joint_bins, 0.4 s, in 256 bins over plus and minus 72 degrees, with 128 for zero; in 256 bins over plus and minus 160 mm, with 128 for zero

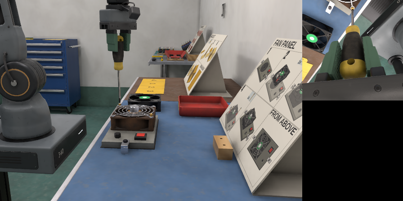R joints -11 -16 117 1 80 54, 337 55 236, -1 1 -100, -69 -73 0, 31. Torso joints 398. Base. Camera 503 -768 288, -8 97 -25, 100 9 1

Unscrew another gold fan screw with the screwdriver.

128 128 129 128 127 128 59 128 128 128 128
